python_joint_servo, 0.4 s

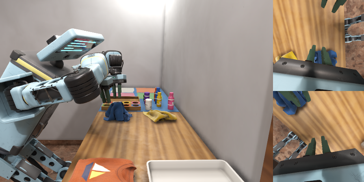R joints 137 32 -78 124 -82 93 -145, 413 -77 194, 21 11 -97, 84 -53 12, 20. L joints 148 27 -96 107 112 -76 -36, 465 36 192, 5 -23 -97, -91 40 -14, 20. Torso joints 306. Base. Camera 501 -1012 455, 7 97 -22, 100 -7 2
right.servo_j([2.398, 0.562, -1.359, 2.171, -1.432, 1.630, -2.523])
right.gripper.move(0.020)
left.servo_j([2.583, 0.477, -1.667, 1.860, 1.956, -1.327, -0.636])
left.gripper.move(0.020)
torso.move(0.306)
base.move(0.000, 0.000, 0.000)

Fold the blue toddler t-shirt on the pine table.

right.servo_j([2.397, 0.564, -1.359, 2.172, -1.432, 1.629, -2.524])
left.servo_j([2.583, 0.475, -1.667, 1.858, 1.956, -1.327, -0.636])
base.move(0.011, 0.051, -0.019)
